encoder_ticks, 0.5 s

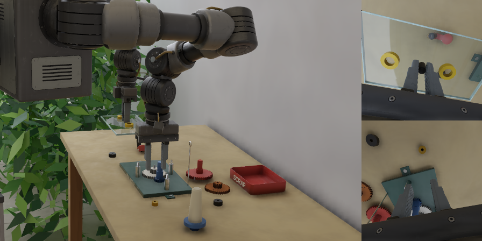R joints 89 10 -120 122 -65 -17 126, 360 -108 96, 1 0 -100, -96 29 -1, 32. L joints 95 38 -125 101 -58 -2 -43, 499 313 109, 0 0 -100, -25 -97 0, 13. Torso joints 843. Base. Camera -437 -1348 627, 56 79 -26, 82 -56 5
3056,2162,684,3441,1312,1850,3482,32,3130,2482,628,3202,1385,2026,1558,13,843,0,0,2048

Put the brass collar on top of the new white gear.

3000,2228,640,3484,1324,1758,3414,32,3131,2483,628,3202,1385,2026,1557,0,843,0,0,2048
